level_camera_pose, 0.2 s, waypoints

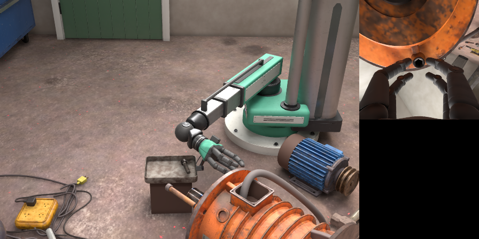R 180 876 1145, 68 14 -72, 58 48 65, 28, tips 19 -22 147, 18 22 147, -18 22 147, -18 -22 147. Camera 1184, 0 51 86, 100 1 0
R545719536568514428558548565028t500500500i500500500m500500500r500500500

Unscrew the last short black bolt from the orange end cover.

R544719536568514428566531568019t500504500i500496500m500496500r500505500
